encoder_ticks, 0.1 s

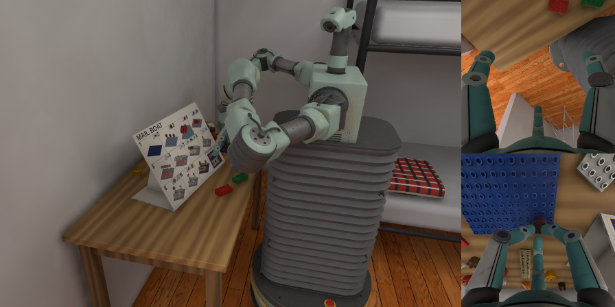R joints 98 42 -118 110 110 -79 31, 457 -217 56, -1 0 -100, 52 86 0, 13, tips 0 -14 147, 12 7 147, -14 8 147. L joints 86 63 -55 140 -124 145 -67, 300 286 257, 0 0 -100, 0 -100 0, 142, tips 0 82 147, 71 -41 147, -71 -41 147. Torso joints 253. Base. Camera 131 1223 714, 19 -88 -44, -98 -22 2
3168,2525,700,3303,3305,1154,2397,13,0,-14,147,12,7,147,-14,8,147,3029,2768,1423,3639,639,3698,1282,142,0,82,147,71,-41,147,-71,-41,147,253,0,0,2048

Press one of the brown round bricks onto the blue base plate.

3168,2525,700,3303,3305,1154,2397,4,0,-10,147,9,5,147,-9,5,147,3029,2768,1424,3639,639,3698,1282,142,0,82,147,71,-41,147,-71,-41,147,253,0,0,2048
